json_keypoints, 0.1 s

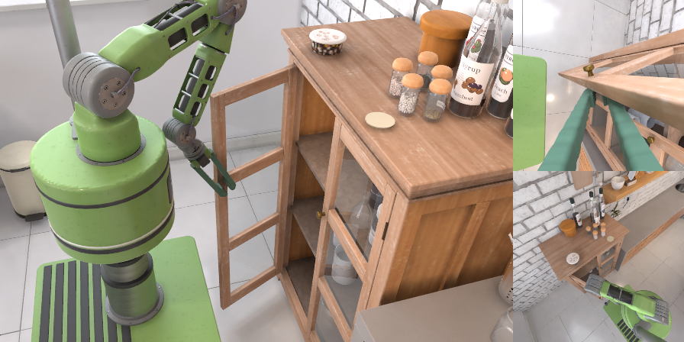R 402 157 819, 45 14 -88, 86 22 47, 14. Camera 136 -1078 1898, 23 75 -62, 96 -28 2
{"arm": {"points": [348.0, 140.5, 925.1, 387.3, 153.4, 811.2, 416.4, 160.9, 827.2]}}

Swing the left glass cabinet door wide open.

{"arm": {"points": [327.5, 187.6, 932.4, 365.3, 196.9, 817.7, 394.8, 203.9, 833.0]}}
